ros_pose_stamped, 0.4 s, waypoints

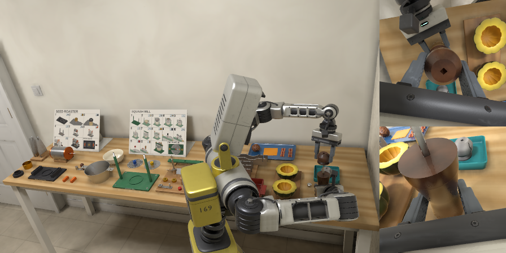R 512 136 70, 24 87 -42, 96 -26 0, 47. L 508 129 232, -21 -16 -97, -60 80 0, 52. Base. Camera -162 -960 1080, 9 89 -45, 97 -18 -16
right_pose: {position: {x: 0.5124, y: 0.1362, z: 0.0701}, orientation: {x: -0.671, y: -0.511, z: -0.426, w: 0.327}}
right_gripper: {position: 0.0471}
left_pose: {position: {x: 0.5080, y: 0.1295, z: 0.2315}, orientation: {x: 0.316, y: -0.940, z: 0.042, w: 0.124}}
left_gripper: {position: 0.0517}
base: {forward: 0.0000, left: 0.0000, turn_left: 0.000}

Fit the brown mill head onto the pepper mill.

right_pose: {position: {x: 0.5124, y: 0.1361, z: 0.0703}, orientation: {x: -0.671, y: -0.512, z: -0.426, w: 0.325}}
right_gripper: {position: 0.0372}
left_pose: {position: {x: 0.5107, y: 0.1318, z: 0.2097}, orientation: {x: 0.319, y: -0.939, z: 0.042, w: 0.125}}
left_gripper: {position: 0.0417}
base: {forward: -0.0002, left: 0.0000, turn_left: 0.000}
